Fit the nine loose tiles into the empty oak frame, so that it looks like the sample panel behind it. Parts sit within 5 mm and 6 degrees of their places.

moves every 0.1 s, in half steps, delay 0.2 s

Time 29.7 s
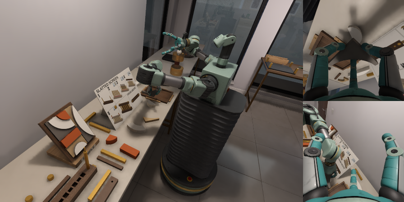C535 R541586546409507458459506591142t500418647i571541647m429541647e609612631 L526676529502599512434510426046t500531646i527484646m473484646e508602456

L511568620484480507500
L508568584485474509500
L504562550489476509500
L502540520
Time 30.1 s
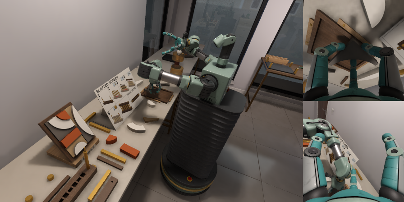C535 R541586546409507458459506591142t500418647i571541647m429541647e609612631 L529687553504600505430507429046t500531646i527484646m473484646e509608484

L500520504498492504500
hold
hold
hold
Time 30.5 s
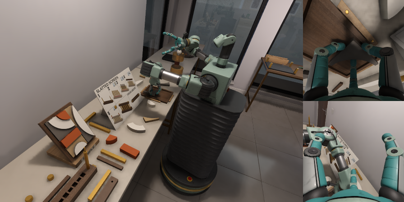C535 R541586546409507458459506591142t500418647i571541647m429541647e609612631 L529695559500600500438500422046t500531646i527484646m473484646e512612495

hold
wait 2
L498496496
hold
R502498498 L498498496
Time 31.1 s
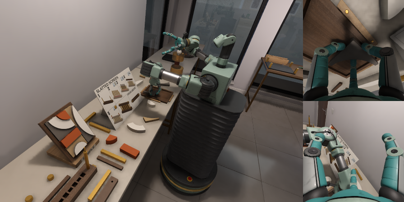C535 R541586546409507458459506591142t500418647i571541647m429541647e609612631 L529695559500600500438500421046t500531646i527484646m473484646e512612495

hold
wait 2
L502500500500500498500
L500506500498500496500
L500512500
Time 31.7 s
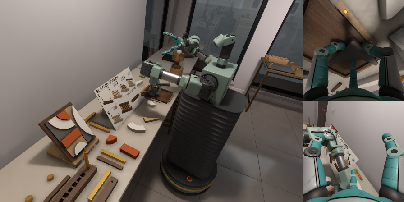C535 R541586546409507458459506591142t500418647i571541647m429541647e609612631 L529695559500600500438500421046t500531646i527484646m473484646e512612495

L502516500
L500514498
L498510496
Li493501499m508505497
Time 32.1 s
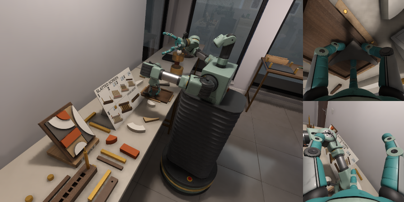C535 R541586546409507458459506591142t500418647i571541647m429541647e609612631 L529697559501600499438500421046t500531646i527484646m473484646e512614495

hold
L500500498
hold
hold
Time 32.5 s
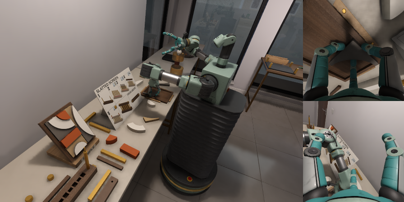C535 R541586546409507458459506591142t500418647i571541647m429541647e609612631 L528699559501600499438500421046t500531646i527483647m473484647e512615495

hold
R505496508506502494500 Lt500498500i497501499m504503499
R509496517511504487500 L502498498t500501500i499500500m501500500
R510494531518508479500 L502496498t500502500i501499500m499499500
R513494537524510474500 Lt500503500i503499500m498499500
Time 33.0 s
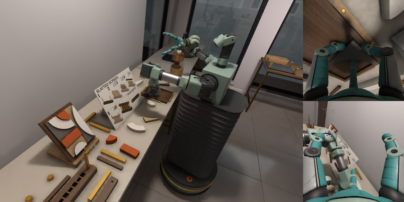C535 R541586547409509459459505591142t500418647i571541647m429541647e610611631 L528699559501600499438500421047t500531646i527483647m473484647e512615495

R513492541528512472500 L502494498i502499500
R513492543528512470500 L502490498502498500500
R513494543530512468500 L502472496506494504500t500501500m499499500
R513494545530512468500 L501450492511488507500t500498501i497503500m502502500
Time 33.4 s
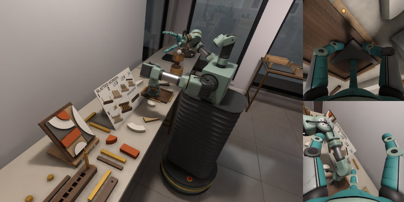C535 R543586553410527466465498594142t500418647i571541647m429541647e616600632 L528699559501600499438500421052t500533646i530482647m471483647e512615495

R513494543530512470500 L500428480521480514500t500498500i496503499m505503499
R513492543530512470500 L499418464528472520500i498502500m503502500
R511494543530514470500 L498420444536466523500t500497499i496502499m504502499
R511494543530514470500 L496430426538462523500t500499500i500501500m499500500
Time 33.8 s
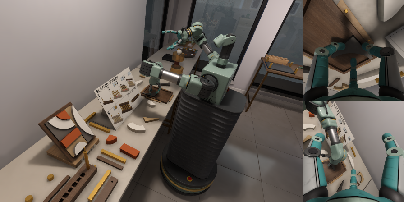C535 R545586562415548479470488595142t500418647i571541647m429541647e622588631 L528691557496600506445503417046t500532646i527484646m473485647e511610491

R511494541530514470500 L493444404538456521500
R509494541530514470500 L491456384533448516500i501499500
R509494541530512472500 L488470367527442508500
R509496539528512474500 L485484357516440499500
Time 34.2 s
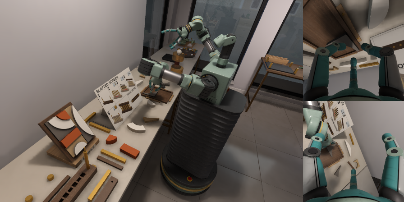C535 R547586570424564495474477594142t500418647i571541647m429541647e626577628 L526679545479595524464515408044t500531646i526485646m474485646e509600475

R511496535524510478500 L483496353503438488500
R508496527519510483500 L483504355492438477500
R507496517511506489500 L483508361483440467500
L482510369481442461500
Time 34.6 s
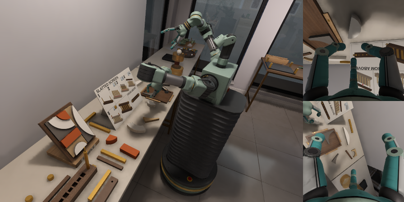C535 R548586577434575510476466591142t500418647i571541647m429541647e628567622 L523677522472593524497524403045t500531646i526484646m473485646e509598452

L482512369481442461500
L482516365485440465500e541540379
R502498500 L484524365490440473500e549556374
L484534373492442479500e551572384
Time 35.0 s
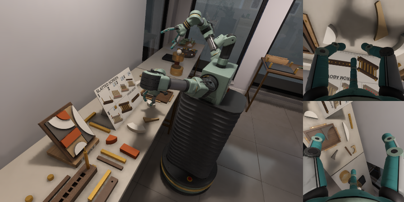C535 R549586578437577514476464590142t500418647i571541647m429541647e628565620 L520679499487599507534511407045t500531646i526484646m473485646e514599432

L490546400495450484500
L493550434495460488500
L497538466498476494500
hold
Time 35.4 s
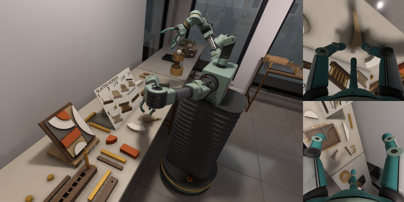C535 R548586578437576514476464590142t500418647i571541647m429541647e628565620 L518686478499600501562502422045t500531646i526484646m473485646e522609411

hold
hold
hold
hold
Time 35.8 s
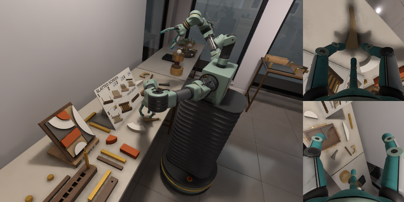C535 R548586578437577514476464590142t500418647i571541647m429541647e628565621 L517690476501600500568500427045t500531646i526484646m473485646e524612408

hold
R506496502 L502496504
hold
R508496501 L504496504
hold
